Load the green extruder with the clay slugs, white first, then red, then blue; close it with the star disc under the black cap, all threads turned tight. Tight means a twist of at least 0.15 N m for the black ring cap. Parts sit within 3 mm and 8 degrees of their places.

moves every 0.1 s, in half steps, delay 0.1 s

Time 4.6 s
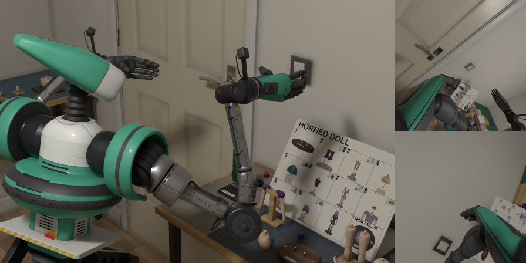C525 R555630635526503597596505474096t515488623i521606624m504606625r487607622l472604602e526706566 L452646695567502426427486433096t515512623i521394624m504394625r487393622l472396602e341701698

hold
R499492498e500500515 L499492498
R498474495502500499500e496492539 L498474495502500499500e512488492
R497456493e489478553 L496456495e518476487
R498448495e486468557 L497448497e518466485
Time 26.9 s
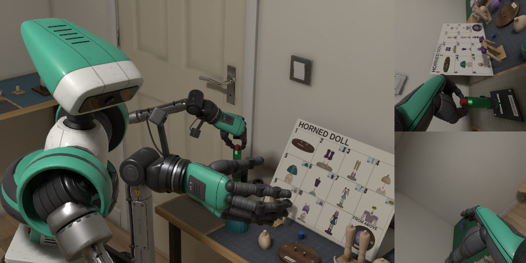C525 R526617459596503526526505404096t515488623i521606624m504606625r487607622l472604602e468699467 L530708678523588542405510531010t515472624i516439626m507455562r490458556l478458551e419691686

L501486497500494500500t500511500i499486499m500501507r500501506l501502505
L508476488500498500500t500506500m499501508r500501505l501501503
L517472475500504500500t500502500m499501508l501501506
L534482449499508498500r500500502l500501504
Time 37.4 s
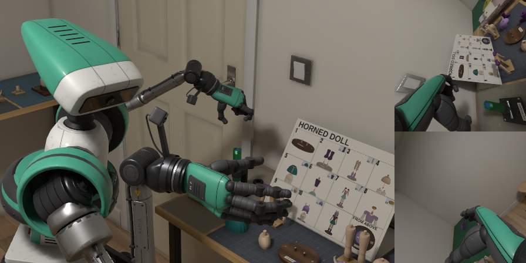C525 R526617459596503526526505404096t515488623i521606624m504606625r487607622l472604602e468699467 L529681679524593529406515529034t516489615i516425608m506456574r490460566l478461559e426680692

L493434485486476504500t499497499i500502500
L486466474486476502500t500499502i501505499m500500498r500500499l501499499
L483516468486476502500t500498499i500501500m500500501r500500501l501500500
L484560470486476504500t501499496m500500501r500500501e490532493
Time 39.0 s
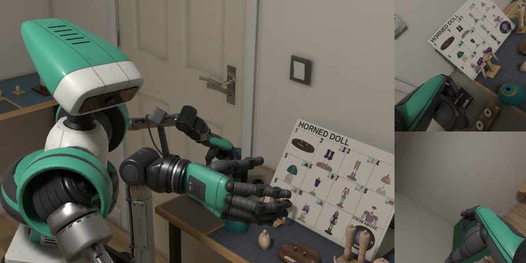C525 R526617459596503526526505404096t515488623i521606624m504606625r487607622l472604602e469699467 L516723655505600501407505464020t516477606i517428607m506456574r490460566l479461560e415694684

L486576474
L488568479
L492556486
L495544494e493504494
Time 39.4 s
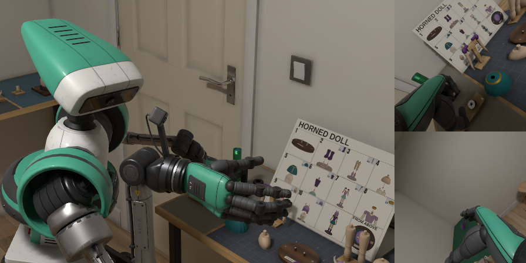C525 R526617459596503526526505404096t515488623i521606624m504606625r487607622l472604602e469699467 L513738650505600501407505465020t516477606i517428607m506456574r490460566l479461560e412698681

L499524498
hold
hold
hold
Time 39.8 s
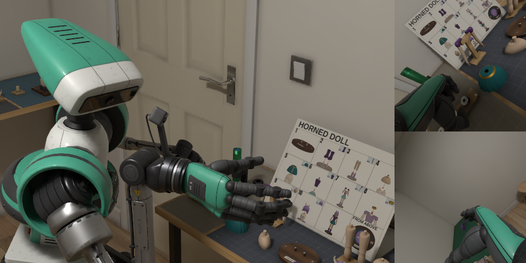C525 R526617459596503526526505404096t515488623i521606624m504606625r487607622l472604602e468699467 L513743649505600501407505465020t516477606i517428607m506456574r490460566l479461560e412698681

hold
L504514505
L509526509
L508528507
L503522503
L500512500
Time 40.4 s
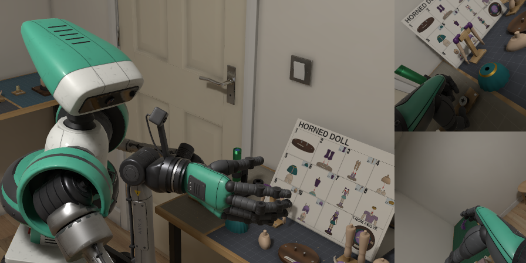C525 R526617459596503526526505404096t515488623i521606624m504606625r487607622l472604602e468699467 L514748650505600501407505465020t516477606i517428607m506456574r490460566l479461560e412700680

hold
hold
hold
Lt501495500i500505500
hold
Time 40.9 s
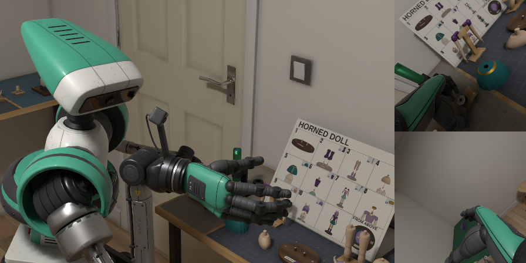C525 R526617459596503526526505404096t515488623i521606624m504606625r487607622l472604602e468699467 L514749650505600501407505465020t516477606i517428607m506456574r490460566l479461560e412700680

hold
Li500505500
Lt500499500
Lt500499500i501505500
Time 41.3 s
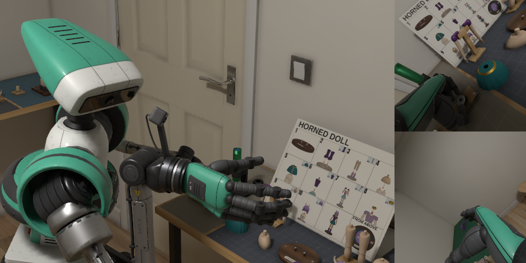C525 R526617459596503526526505404096t515488623i521606624m504606625r487607622l472604602e468699467 L514749650505600501407505465012t517472606i517435608m506456574r490460566l479461560e412700680

Lt500497500i501505500
Lt500496500i500505500
Lt500500499i500501500
Lt500498498i500503498m500500498r500500498l500500499
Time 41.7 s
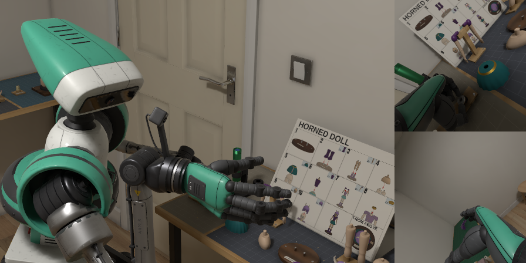C525 R526617459596503526526505404096t515488623i521606624m504606625r487607622l472604602e468699467 L514749650505600501407505465009t517471607i518438608m506456574r490460566l479461560e412700680

Lt501497498m500500497r500500497l501500497
Lt501496499i501504498m500500497
Lm500500497r500500497
Lm500500497r500500497l500500498
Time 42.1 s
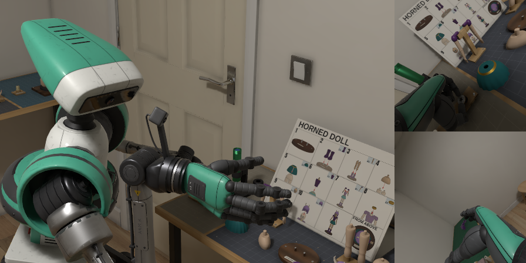C525 R526617459596503526526505404096t515488623i521606624m504606625r487607622l472604602e468699467 L514748650505600501407505465008t518470606i518438608m506456571r490460564l479461557e412700680

Lm500500497l500500498
Lm500500497r500500497l500500498
Lm500500497l500499498
L500494500
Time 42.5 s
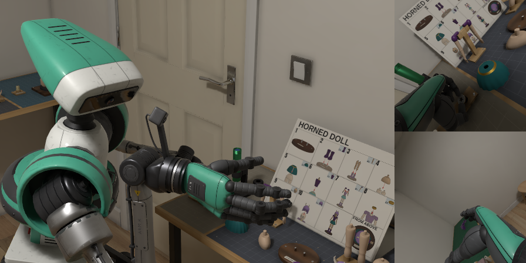C525 R526617459596503526526505404096t515488623i521606624m504606625r487607622l472604602e468699467 L514748650505600501407505465008t518470606i518437608m507456567r490460560l479461555e412700680

L500482500m500499498r500499498l500499498
L500462500502504499500
L500444500502508499500
L500428500501512502500t499498499m500500499r500498499l500499499
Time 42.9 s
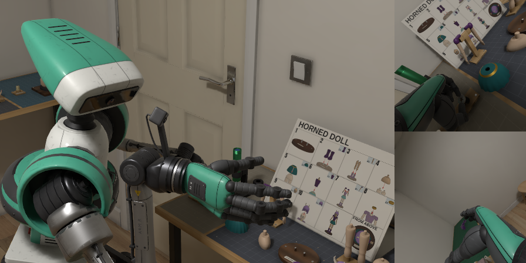C525 R526617459596503526526505404096t515488623i521606624m504606625r487607622l472604602e468699467 L514743650505600502406506466008t518470607i518438608m507455565r490460558l478460553e412697682

L503412503500518500500
L508404514500520500500
L515408528498520501500
L525416546498520501500
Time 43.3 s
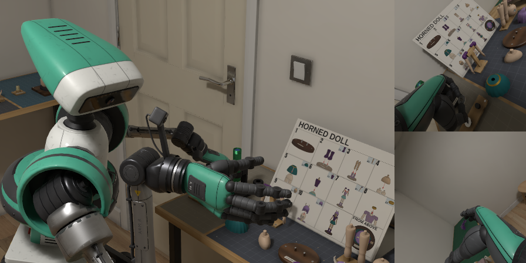C525 R526617459596503526526505404096t515488623i521606624m504606625r487607622l472604602e468699467 L515725653506600501403506478008t517470607i518438608m507455564r490458557l478459552e414691686

L533428562501520502500
L539442570500520500500
L540452574500520500500
L539462570500518500500e523466516
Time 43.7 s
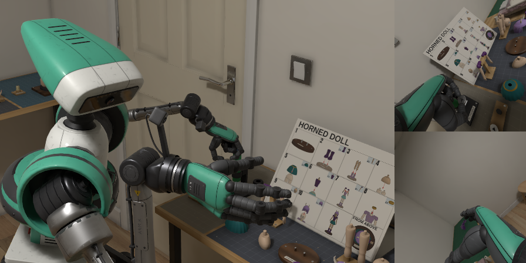C525 R526617459596503526526505404096t515488623i521606624m504606625r487607622l472604602e468699467 L522711666505600500400505493008t517470607i518438608m507455564r490458557l478459552e418686689

L534468564500514500500e520466515
L527480549499510498500e516474510
L518494536499508498500
L512502521502506499500
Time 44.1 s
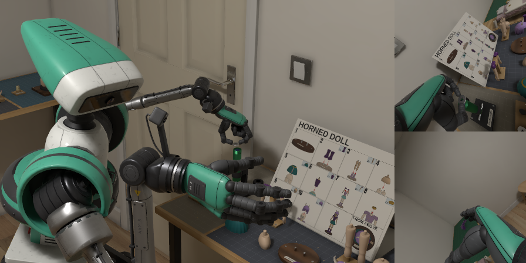C525 R526617459596503526526505404096t515488623i521606624m504606625r487607622l472604602e468699467 L529705678505600499400505503008t517470607i518438608m507455564r490458557l478459552e422680691

hold
hold
hold
hold
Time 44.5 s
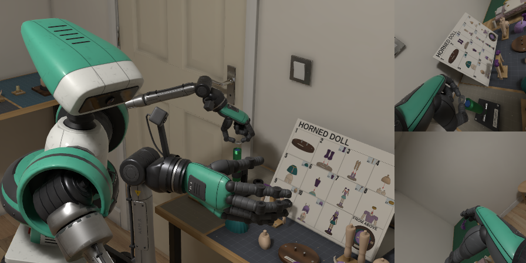C525 R526617459596503526526505404096t515488623i521606624m504606625r487607622l472604602e468699467 L530706680505600500400505505008t517470607i518438608m507455564r490458557l478459552e422679692

hold
hold
hold
L499502498
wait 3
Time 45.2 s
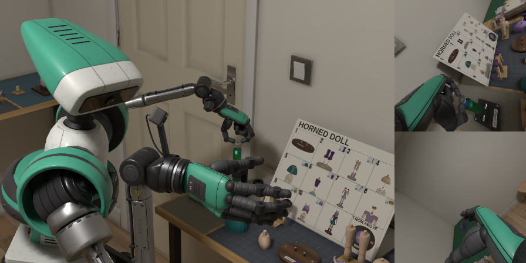C525 R526617459596503526526505404096t515488623i521606624m504606625r487607622l472604602e468699467 L530706680505600500400505505008t517470607i518438608m507455564r490458557l478459552e422680692

L499510503
L497520503
L497522503
L499518503
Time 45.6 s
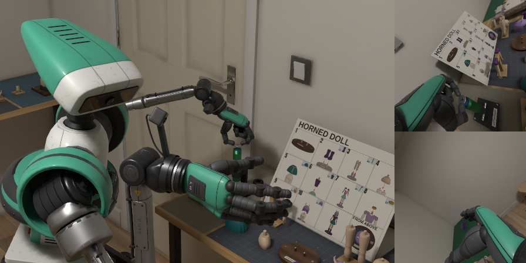C525 R526617459596503526526505404096t515488623i521606624m504606625r487607622l472604602e468699467 L530709680505600500400505505008t517470607i518438608m507455564r490458557l478459552e421681691

L499510503
hold
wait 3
L500502500
L500504500
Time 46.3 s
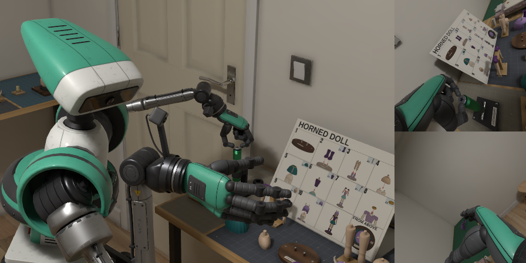C525 R526617459596503526526505404096t515488623i521606624m504606625r487607622l472604602e468699467 L529711680505600500400505505008t517470607i518438608m507455564r490458557l478459552e421682691

L500506500
L500506500
L500504500
hold
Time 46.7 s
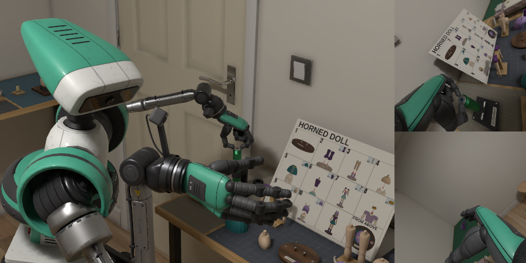C525 R526617459596503526526505404096t515488623i521606624m504606625r487607622l472604602e468699467 L530712680505600500400505505008t517470607i518438608m507455564r490458557l478459552e421682691

hold
Lt500499499i500502499
Lt500500501i500501500
Lt500501500i500499500
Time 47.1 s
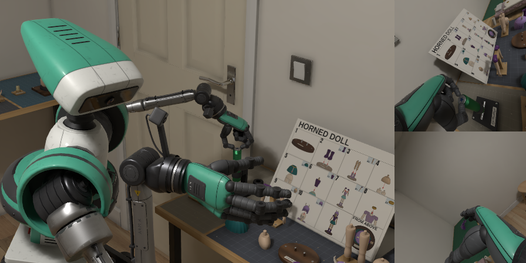C525 R526617459596503526526505404096t515488623i521606624m504606625r487607622l472604602e468699467 L530712680505600500400505505008t517470607i518438608m507455564r490458557l478459552e421682691

Lt500502500i500498500
Lt500504501i500497500
Lt500504501i500496500
Lt500505501
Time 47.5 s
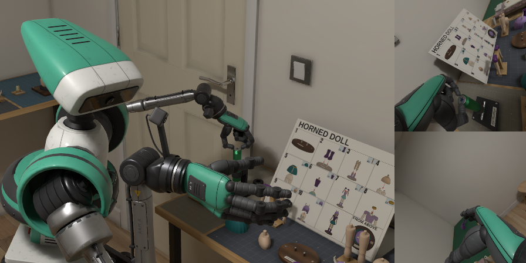C525 R526617459596503526526505404096t515488623i521606624m504606625r487607622l472604602e468699467 L530712680505600500400505505012t517472607i518435608m507455564r490458557l478459552e421682691

hold
Lt500500499m500501504r500501504l500500502
Lm500500506l500500503
L500496500m500500506l500501504
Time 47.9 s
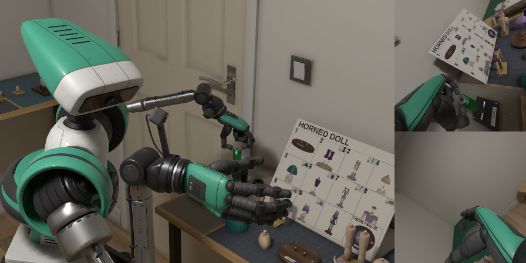C525 R526617459596503526526505404096t515488623i521606624m504606625r487607622l472604602e468699467 L530712680505600500400505505015t517474607i518433608m507456568r490459560l478459554e421682691

L500490500i499499500m500500506r500500502
L500480500r500500502l501502504
L500470500
L500468500r499500502l501501503
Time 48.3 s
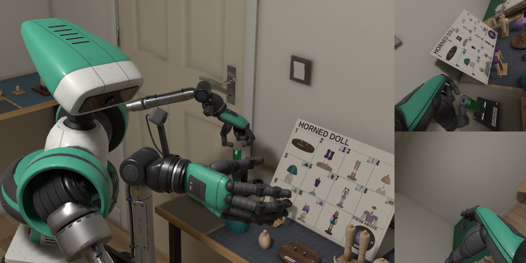C525 R526617459596503526526505404096t515488623i521606624m504606625r487607622l472604602e468699467 L530709680505600500400505505015t517474606i517432608m507456573r490459563l479460557e421682691

L499470498r499500502
L499480498m500500501l500500501
L500490500r500500502
Lr500501501
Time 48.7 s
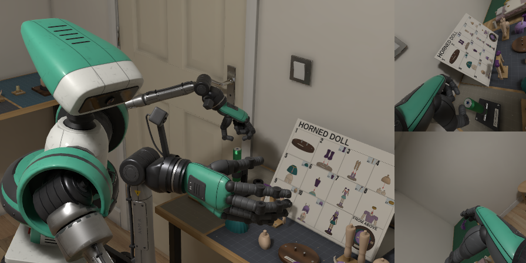C525 R526617459596503526526505404096t515488623i521606624m504606625r487607622l472604602e468699467 L530704680505600500400505505015t517474606i517432608m507456574r490459565l479461560e422680691

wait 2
Lt500500502i500499502
Lt500506509i500492510m499499511
Lt500519517i502477517m498487534
Lt500531515i502468513m499457547
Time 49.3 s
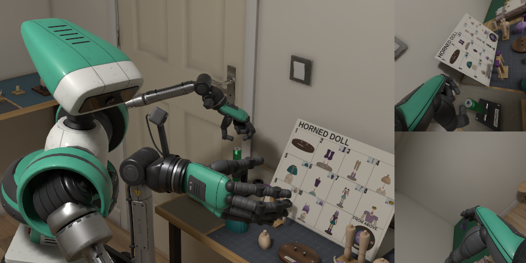C525 R526617459596503526526505404096t515488623i521606624m504606625r487607622l472604602e468699467 L530704680505600500400505505021t518477612i517427615m506456581r490460566l479461560e422680692

Lt498528508i505473505m501443538
Lt499520500i506486499m502457516
Lt498509498m501477501
Lt499505499i502499500m500489499
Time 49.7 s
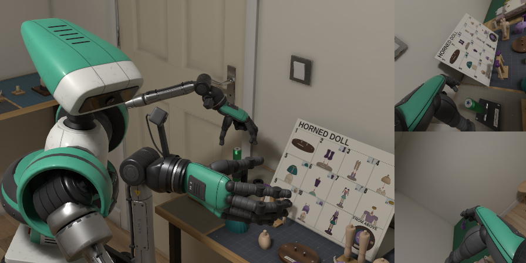C525 R526617459596503526526505404096t515488623i521606624m504606625r487607622l472604602e468699467 L530704680505600500400505505095t516509624i522396625m506402626r490460566l479461560e422680692

hold
hold
hold
hold
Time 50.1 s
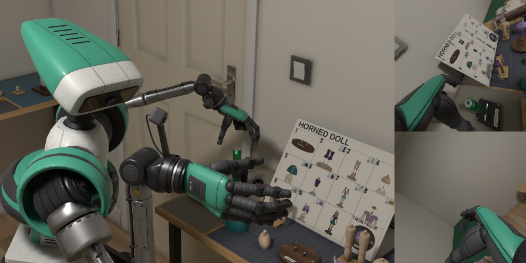C525 R526617459596503526526505404096t515488623i521606624m504606625r487607622l472604602e468699467 L530704680505600500400505505096t515513623i523395625m506394625r490460566l479461560e422680692

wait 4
Le505514496
L498500501e507526490
L500498500500502500500t500493502i500503501m500503501e510530489
L503478503500510500500t500487501i500508500m500508500
L509466505499518503500t500484501i500512500m500512500
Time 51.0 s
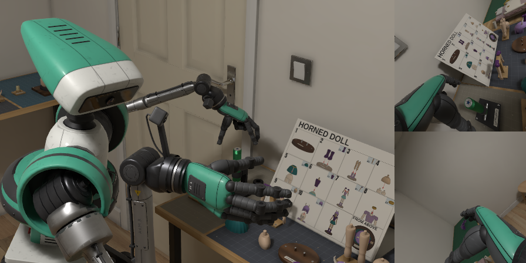C525 R526617459596503526526505404096t515488623i521606624m504606625r487607622l472604602e468699467 L530704680505600500400505507096t515509624i523397625m506395626r490460566l479461560e425684690

L526498514501526502500t500488500i500510500m500511500
L542554525502532504500t500489500i500510500m500512500
L548590533502534504500t500495500i500506500m500512500e538484502
L547598536501534502500t500495500m500505500e554522488
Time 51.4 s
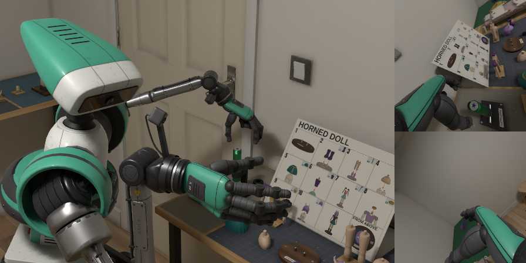C525 R526617458596503526526505404096t515488623i521606624m504606625r487607622l472604602e468699467 L536708684502600500404502527067t515493625i523411626m506410625r490460566l479461560e431677692

L545600532500536500500i500504500m500504500
L546598528500536500500t500496500i500502500m500501500
L540588521501532502500t499500500
L532578516503528501500t500497500i500502500m500502500
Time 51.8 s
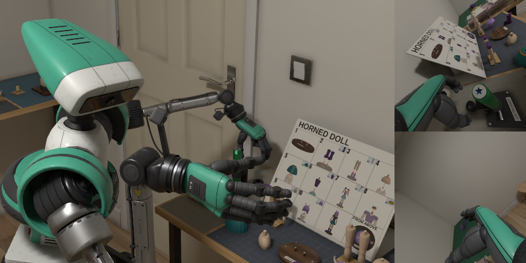C525 R526616459596503526526505404096t515488623i521606624m504606625r487607622l472604602e469699467 L545728691501600499414501551058t515489624i523415625m506416625r490460566l479461560e447687685

L519562509503522501500t500501500i500501500m500501500
L510550502503516501500
L503528501
L501510502500504500500
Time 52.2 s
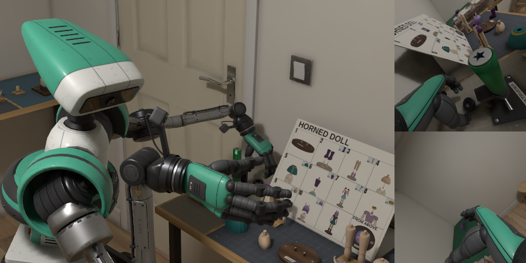C525 R526617459596503526526505404096t515488623i521606624m504606625r487607622l472604602e469699467 L549741692500600500422500563057t515489624i523416625m506417625r490460566l479461560e455690680

hold
hold
hold
L500510500t500495500i500505500m500505500
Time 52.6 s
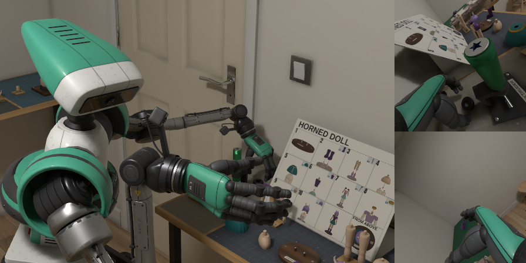C525 R526617459596503526526505404096t515488623i521606624m504606625r487607622l472604602e469699467 L549741693500600500423500564058t515489624i523416625m506417625r490460566l479461560e456690680

L502520499
L502526499i500505500m500505500
L502526499t500496500i500505500m500505500
L500522500t500496500i500505500m500505500
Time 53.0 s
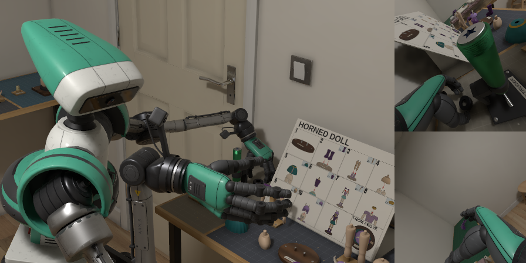C525 R526617459596503526526505404096t515488623i521606624m504606625r487607622l472604602e469699467 L550746692500600500423500564047t515484624i523422625m506423625r490460566l479461560e457691678

L500514500t500496500i500505500m500505500
Lt500496500i500505500m500505500
L500502500t500496500i500505500m500505500
Lt500496500i500505500m500505500
